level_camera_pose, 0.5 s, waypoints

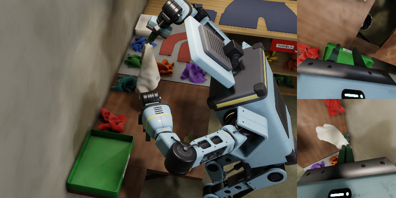R 29 975 1509, -47 88 9, -86 -48 17, 2. L 30 1217 1126, -1 100 0, -2 0 -100, 39. Base. Camera 1387, 2 67 75, 100 -3 0
R507744627453588509414452517002 L508804531499600500498500400039 B500500500

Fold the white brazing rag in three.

R507744627454588509413453516000 B499500500
